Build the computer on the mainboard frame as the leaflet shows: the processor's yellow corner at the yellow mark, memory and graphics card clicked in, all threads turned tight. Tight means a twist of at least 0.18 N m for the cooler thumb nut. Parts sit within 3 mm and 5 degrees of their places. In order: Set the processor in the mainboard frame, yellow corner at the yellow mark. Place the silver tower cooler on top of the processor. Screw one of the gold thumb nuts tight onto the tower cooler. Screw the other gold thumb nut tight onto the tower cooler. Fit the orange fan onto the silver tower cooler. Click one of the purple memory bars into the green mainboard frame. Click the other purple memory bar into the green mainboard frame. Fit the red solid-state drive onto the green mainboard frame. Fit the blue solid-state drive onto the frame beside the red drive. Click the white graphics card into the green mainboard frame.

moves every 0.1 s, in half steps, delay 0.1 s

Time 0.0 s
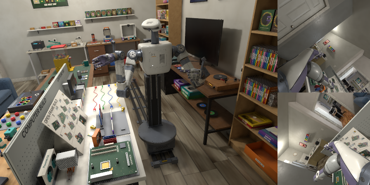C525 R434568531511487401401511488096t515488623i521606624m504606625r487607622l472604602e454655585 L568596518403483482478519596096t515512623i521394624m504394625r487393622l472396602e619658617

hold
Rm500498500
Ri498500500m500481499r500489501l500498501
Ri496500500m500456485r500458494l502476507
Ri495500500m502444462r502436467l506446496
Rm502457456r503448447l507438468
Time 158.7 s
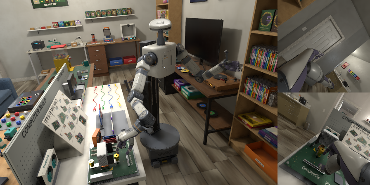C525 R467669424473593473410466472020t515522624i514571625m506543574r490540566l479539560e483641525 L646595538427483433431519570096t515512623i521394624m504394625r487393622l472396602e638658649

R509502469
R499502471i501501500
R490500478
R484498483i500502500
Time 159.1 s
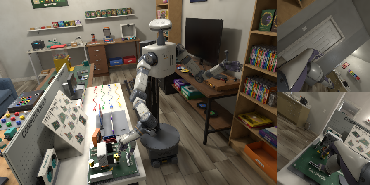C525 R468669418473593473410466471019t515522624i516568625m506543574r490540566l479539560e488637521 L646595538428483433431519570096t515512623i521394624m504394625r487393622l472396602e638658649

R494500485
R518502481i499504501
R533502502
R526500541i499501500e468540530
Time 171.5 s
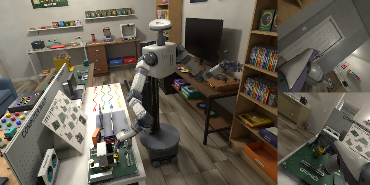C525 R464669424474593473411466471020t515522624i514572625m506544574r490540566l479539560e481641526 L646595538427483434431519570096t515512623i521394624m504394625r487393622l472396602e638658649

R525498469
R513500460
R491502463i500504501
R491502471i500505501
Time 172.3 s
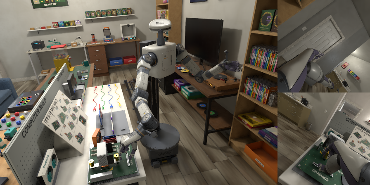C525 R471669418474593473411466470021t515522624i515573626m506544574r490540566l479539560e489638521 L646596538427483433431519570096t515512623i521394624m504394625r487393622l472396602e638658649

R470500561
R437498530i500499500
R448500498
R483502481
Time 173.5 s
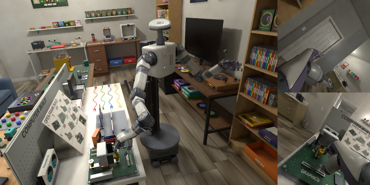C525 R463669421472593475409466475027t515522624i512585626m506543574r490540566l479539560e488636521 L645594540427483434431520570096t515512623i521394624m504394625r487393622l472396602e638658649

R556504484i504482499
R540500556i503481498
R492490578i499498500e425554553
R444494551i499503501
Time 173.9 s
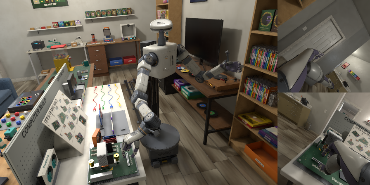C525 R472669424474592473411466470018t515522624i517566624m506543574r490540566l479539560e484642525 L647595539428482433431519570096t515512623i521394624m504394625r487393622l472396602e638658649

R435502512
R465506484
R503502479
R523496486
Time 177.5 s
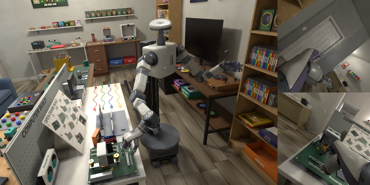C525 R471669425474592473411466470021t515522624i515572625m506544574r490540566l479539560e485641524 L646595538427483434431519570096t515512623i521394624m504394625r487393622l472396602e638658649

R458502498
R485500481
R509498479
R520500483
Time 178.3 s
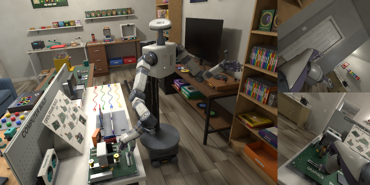C525 R468669419474593473411466470019t515522624i515568625m506543574r490540566l479539560e486637522 L646595538427483433431519570096t515512623i521394624m504394625r487393622l472396602e638658649

R513500478i500505501
R532500496
R529500534i500500499
R505500563
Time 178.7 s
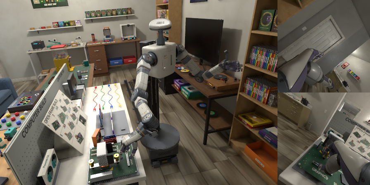C525 R472669419474593473411466470021t515522624i515573626m506543574r490540566l479539560e489638522 L646595538427483433431519570096t515512623i521394624m504394625r487393622l472396602e638658649

R466500556
R445498530
R456500498
R486500483
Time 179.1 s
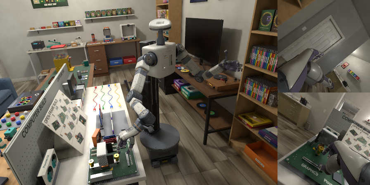C525 R465669426474593473411466470021t515522624i515572625m506543574r490540566l479539560e480643527 L645595538427483434431519570096t515512623i521394624m504394625r487393622l472396602e638658649

R512500481
R522500482
R521500474i500500501
R512500466
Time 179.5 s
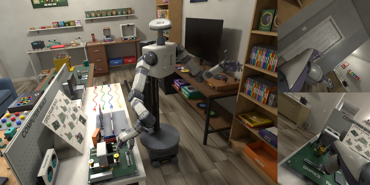C525 R467669423474593473411466471019t515522624i515569624m506543574r490540566l479539560e484640524 L646595539427483433431519570096t515512623i521394624m504394625r487393622l472396602e638658649

R498502467i500502501
R490502476i500503501
R488500486i500504501
Ri500505501
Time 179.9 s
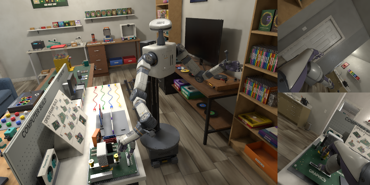C525 R467669418474593473411466470019t515522624i515568625m506543574r490540566l479539560e487637521 L646595538427483433431519570096t515512623i521394624m504394625r487393622l472396602e638658649

Ri500506501
R498502500
Ri499506500
R506500499i499506500
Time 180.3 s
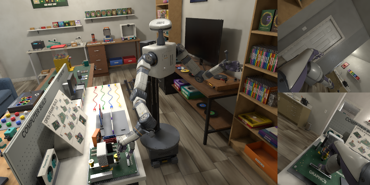C525 R467669417474593473411466470020t515522624i516570626m506543574r490540566l479539560e488636521 L646595538427483433431519570096t515512623i521394624m504394625r487393622l472396602e638658649

R525500494
R534500506
R527500543i499499500
R497502564i500497500e437548544
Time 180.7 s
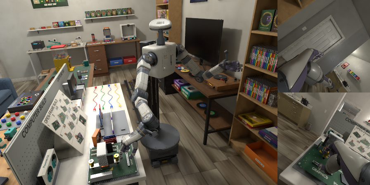C525 R472669420474593473411466470022t515522624i515575626m506543574r490540566l479539560e488639522 L646596538427483433431519570096t515512623i521394624m504394625r487393622l472396602e638658649

R461500553i500496500
R447498521
R464500494
R491502482
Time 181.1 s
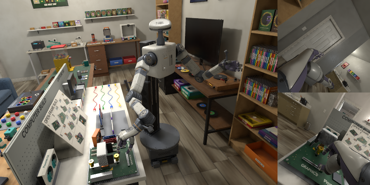C525 R465669426474593473411466470021t515522624i515572626m506543574r490540566l479539560e479642527 L645595538427483433431519570096t515512623i521394624m504394625r487393622l472396602e638658649

R514500480
R522500480
R518500473i501501500
R508502467
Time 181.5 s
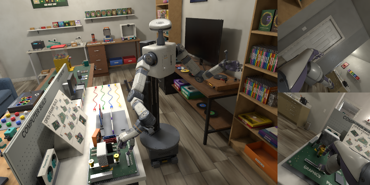C525 R468669422474593473411466471019t515522624i515569625m506543574r490540566l479539560e484640524 L646595538427483433431519570096t515512623i521394624m504394625r487393622l472396602e638658649

R496502468
R500500473i500504500
R520500481i500505500
R533500502
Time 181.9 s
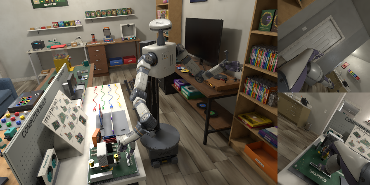C525 R468669417474593473411466470020t515522624i515571625m506543574r490540566l479539560e488636521 L646595538427483433431519570096t515512623i521394624m504394625r487393622l472396602e638658649

R527500543i499500500
R497500564
R459500553
R446498522i500499500
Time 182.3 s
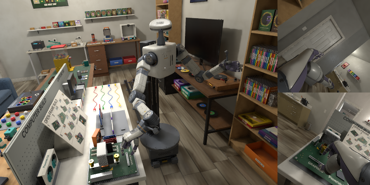C525 R469669426474592473411466470021t515522624i515572625m506543574r490540566l479539560e481643527 L646595538427483434431519570096t515512623i521394624m504394625r487393622l472396602e638658649

R463500493
R491502480
R514500482
R522500482
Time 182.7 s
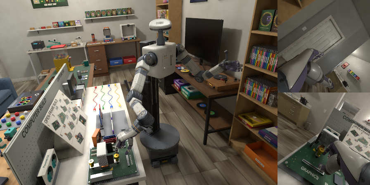C525 R465669424474593474411466471021t515522624i514573625m506543574r490540566l479539560e481641526 L646595538427483434431519570096t515512623i521394624m504394625r487393622l472396602e638658649

R522500472i501498500
R513500462
R498502466i501503501
R490502476
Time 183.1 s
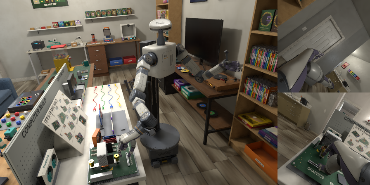C525 R468669419474593473411466470019t515522624i515569625m506543574r490540566l479539560e487637522 L646596538427483433431519570096t515512623i521394624m504394625r487393622l472396602e638658649

Ri500503501
Ri499503500
R498500500i499504500
Ri499505500
R500500500
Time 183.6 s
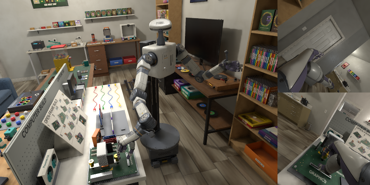C525 R467669417474593473411466470019t515522624i516569625m506543574r490540566l479539560e488636521 L646595538427483433431519570096t515512623i521394624m504394625r487393622l472396602e638658649

R516498496i499505501
R534498496i499505501
R534500523i499501500
R516502558i500498500e450546541
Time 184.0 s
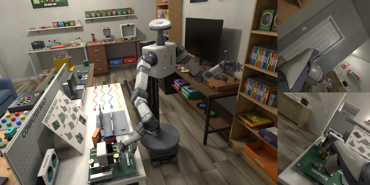C525 R471669417474593473411466470022t515522624i515574626m506544574r490540566l479539560e490635520 L646595538427483433431519570096t515512623i521394624m504394625r487393622l472396602e638658649

R478502563
R448498539i500498500
R452500506
R478500485
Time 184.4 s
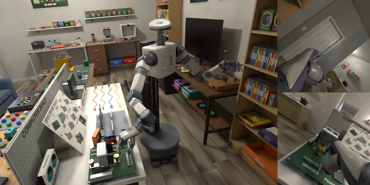C525 R465669426474593473411466470021t515522624i515572626m506543574r490540566l479539560e478642527 L645595538427483434431519570096t515512623i521394624m504394625r487393622l472396602e638658649

R505502480
R519500483
R521500476
R515500470i501501500
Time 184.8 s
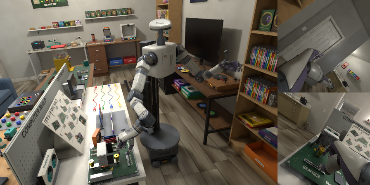C525 R467669423474593473411466471019t515522624i514569625m506543574r490540566l479539560e483640524 L646595539427483433431519570096t515512623i521394624m504394625r487393622l472396602e638658649

R504500466
R495502470
R507500478i500504500
R530500489i500504500
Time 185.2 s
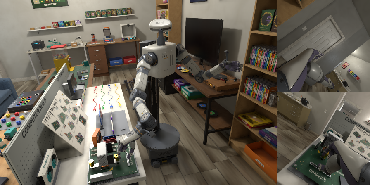C525 R468669417474593473411466470020t515522624i515571625m506543574r490540566l479539560e488636520 L646595538427483433431519570096t515512623i521394624m504394625r487393622l472396602e638658649

R534500523i500502500
R516500558i499500500
R476500563i499499500
R448498539
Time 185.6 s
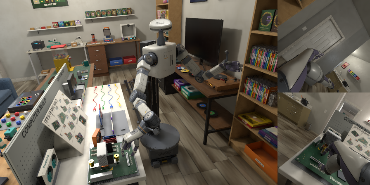C525 R472669424474593473411466470021t515522624i515573625m506543574r490540566l479539560e486640523 L646596538427483433431519570096t515512623i521394624m504394625r487393622l472396602e638658649

R452500506i500499500
R478502485
R505502478
R519500483
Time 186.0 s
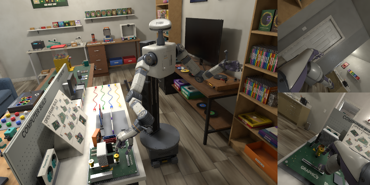C525 R465669425474593473411466471020t515522624i514571625m506543574r490540566l479539560e480641526 L646595538427483433431519570096t515512623i521394624m504394625r487393622l472396602e638658649

R521500476
R515500470
R504500466i501502501
R493500471
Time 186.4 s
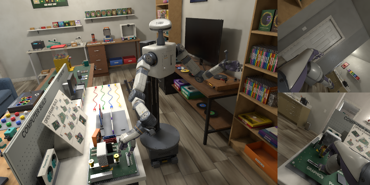C525 R468669419474593473411466470019t515522624i515569625m506543574r490540566l479539560e486638522 L646595538427483433431519570096t515512623i521394624m504394625r487393622l472396602e638658649

R487500482i500504501
hold
R498500500
Ri499505500
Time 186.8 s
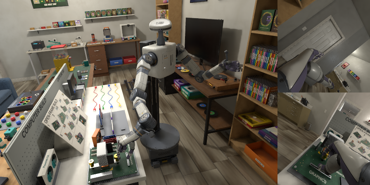C525 R467669417474593473411466470019t515522624i516570626m506543574r490540566l479539560e488636520 L646595538427483433431519570096t515512623i521394624m504394625r487393622l472396602e638658649

hold
R506500499i499505500
R525500494
R535500508
R529500542i499499500e470534528
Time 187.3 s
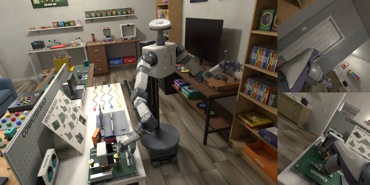C525 R471669417474593473411466470022t515522624i515574626m506543574r490540566l479539560e490636520 L646595538427483433431519570096t515512623i521394624m504394625r487393622l472396602e638658649

R497502564i500497500
R461500553
R448498523
R463498493
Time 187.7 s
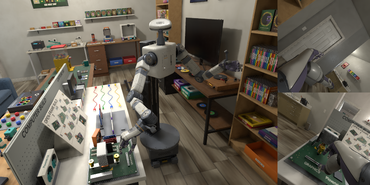C525 R466669427474593473411466470021t515522624i515572626m506543574r490540566l479539560e478642527 L645595538427483434431519570096t515512623i521394624m504394625r487393622l472396602e638658649

R491502480
R514502480
R522500480
R520502472
